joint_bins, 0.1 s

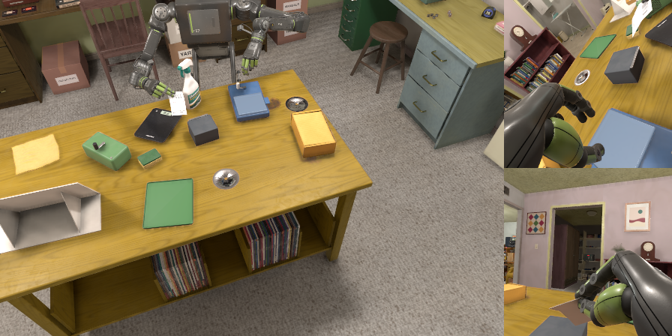R joints 32 27 -8 91 95 -45 -18, 594 -146 960, 31 83 -46, 70 13 71, 0, tips 14 40 123, 24 47 125, 6 54 124, -10 42 56, -22 42 51. L joints 71 70 -53 127 71 -66 32, 457 218 967, 19 -9 -98, -88 42 -21, 39, tips 15 -20 125, 23 -74 126, 6 -74 125, -10 -40 66, -21 -39 59. Torso joints 312. Base. Camera 2071 187 2125, -65 1 -76, 5 100 -3

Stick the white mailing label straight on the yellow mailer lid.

122 135 133 136 122 133 150 0 128 128 128 128 128 128 128 128 128 128 128 128 128 128 128 128 128 128 128 128 128 128 105 128 128 128 128 128 128 128 128 128 128 128 128 128 128 128 128 128 128 128
